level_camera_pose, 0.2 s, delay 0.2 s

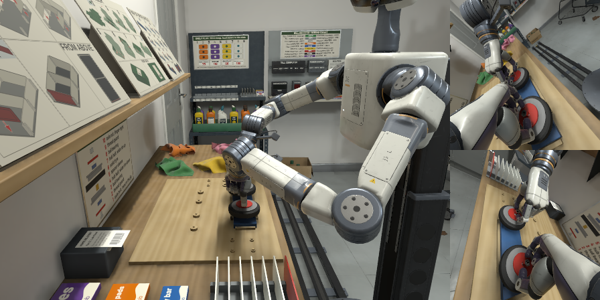R 49 454 1052, 0 100 1, -57 1 -82, 12, tips 17 27 107, 18 66 108, 7 44 69, -10 41 61, -22 40 55. L 47 452 903, 0 100 0, 0 0 -100, 13, tips 17 -27 107, 18 -66 108, 6 -45 69, -10 -41 60, -22 -40 55. Base. Camera 522, -1 29 96, 100 2 0
R512614513500600501443501418012t500500500i500500500m500500500r500500500l500500500 L512613476500600500500500400013t500500500i500500500m500500500r500500500l500500500 B500500500

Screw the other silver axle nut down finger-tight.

R512613513500600501513501401012m499500505r500499504l501499504 L512613476500600500500500400012t500499500m500501505r500500504l501501504
